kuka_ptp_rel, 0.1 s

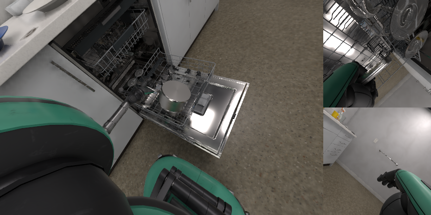R joints 55 49 -4 122 43 -62 18, 672 -259 843, 58 11 -81, 79 19 59, 96, tips 15 -12 123, 22 106 124, 3 106 126, -13 106 122, -28 104 102. L joints 1 31 15 94 75 -11 128, 568 477 492, 98 -5 21, -22 -15 96, 0, tips 16 -65 102, 21 -42 64, 5 -41 63, -10 -38 59, -22 -37 55. Torso joints 24. Base. Head 35 40. Camera 265 49 993, 25 44 -87, 50 -82 -27

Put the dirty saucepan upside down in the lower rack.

R: PTP_REL {A1 0.12, A2 0.01, A3 -0.01, A4 0.01, A5 0.03, A6 -0.08, A7 0.01}
L: PTP_REL {A1 1.87, A2 -2.73, A3 0.77, A4 -2.90, A5 7.86, A6 -1.63, A7 -11.21}
L: SET_middle({middle_x -0.2, middle_y 1.3, middle_z 0.0})
